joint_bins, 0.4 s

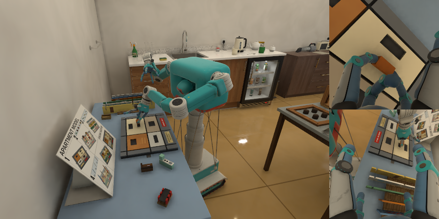R joints -4 56 47 144 -60 90 -86, 251 -301 244, 30 73 -61, 77 -56 -30, 126, tips 0 -73 123, 72 0 123, 0 72 123, -72 0 123. L joints 76 16 -70 94 -135 91 68, 485 -25 59, 47 -3 -88, 83 -34 45, 72, tips 0 102 102, 24 0 124, 0 17 79, -24 0 124. Torso joints 377. Base. Camera 848 988 681, -44 -77 -46, -86 50 -2

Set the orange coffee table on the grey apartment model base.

128 128 128 128 128 128 128 255 128 128 128 128 128 128 128 128 128 128 128 128 125 130 126 131 124 126 130 145 128 128 128 128 128 128 128 128 128 128 128 128 128 128 128 128
